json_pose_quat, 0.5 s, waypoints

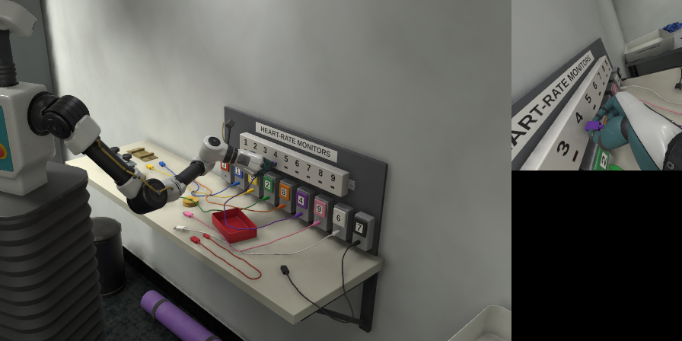R 531 -604 1061, 81 -39 -44, -44 -90 0, 5, tips 14 33 124, 15 60 126, 7 45 63, -10 43 56, -22 42 51. Base. Camera -1151 -1219 1829, 85 34 -41, 37 -93 1
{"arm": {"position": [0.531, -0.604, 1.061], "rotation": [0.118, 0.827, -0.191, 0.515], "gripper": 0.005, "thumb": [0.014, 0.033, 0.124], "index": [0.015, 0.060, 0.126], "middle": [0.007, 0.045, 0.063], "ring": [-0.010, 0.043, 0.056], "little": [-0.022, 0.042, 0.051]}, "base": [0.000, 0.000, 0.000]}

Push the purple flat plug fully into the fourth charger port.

{"arm": {"position": [0.530, -0.605, 1.066], "rotation": [0.110, 0.849, -0.196, 0.478], "gripper": 0.014, "thumb": [0.015, 0.026, 0.124], "index": [0.015, 0.068, 0.125], "middle": [0.007, 0.045, 0.064], "ring": [-0.010, 0.043, 0.057], "little": [-0.022, 0.042, 0.050]}}
